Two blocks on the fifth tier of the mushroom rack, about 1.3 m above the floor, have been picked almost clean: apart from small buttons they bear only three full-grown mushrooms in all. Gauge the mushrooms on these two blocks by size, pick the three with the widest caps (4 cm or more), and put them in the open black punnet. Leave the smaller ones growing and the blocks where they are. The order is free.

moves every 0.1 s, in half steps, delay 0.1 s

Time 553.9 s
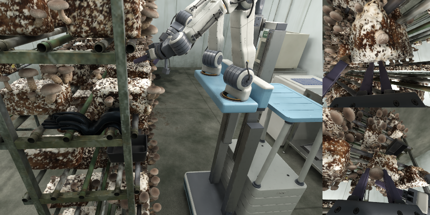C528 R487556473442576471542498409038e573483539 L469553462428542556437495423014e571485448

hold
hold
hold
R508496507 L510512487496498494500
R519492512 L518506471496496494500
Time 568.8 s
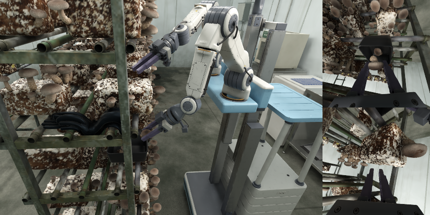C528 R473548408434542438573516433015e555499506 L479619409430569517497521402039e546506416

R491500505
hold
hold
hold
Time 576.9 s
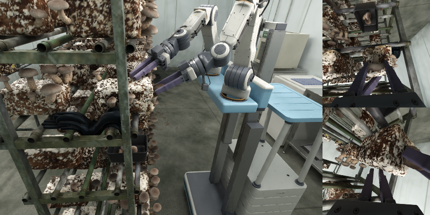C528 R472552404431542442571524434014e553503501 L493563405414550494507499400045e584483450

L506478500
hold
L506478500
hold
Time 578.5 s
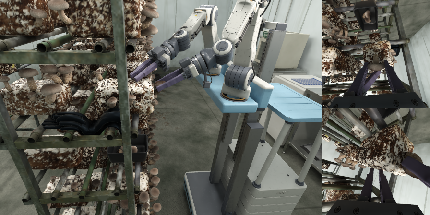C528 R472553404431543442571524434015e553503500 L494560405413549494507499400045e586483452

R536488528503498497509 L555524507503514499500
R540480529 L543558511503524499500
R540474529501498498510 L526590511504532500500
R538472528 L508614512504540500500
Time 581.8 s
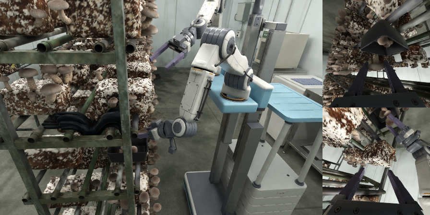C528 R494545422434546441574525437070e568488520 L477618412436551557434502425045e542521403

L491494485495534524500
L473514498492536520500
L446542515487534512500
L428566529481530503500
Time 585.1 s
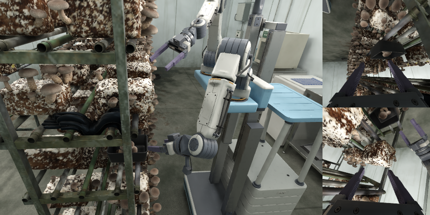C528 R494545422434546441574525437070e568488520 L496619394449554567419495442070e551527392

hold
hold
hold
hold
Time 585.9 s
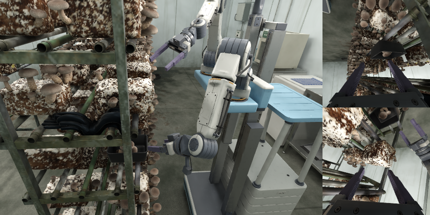C528 R494545422434546441574525437070e568488520 L496619394449554567419495442070e551527392

done
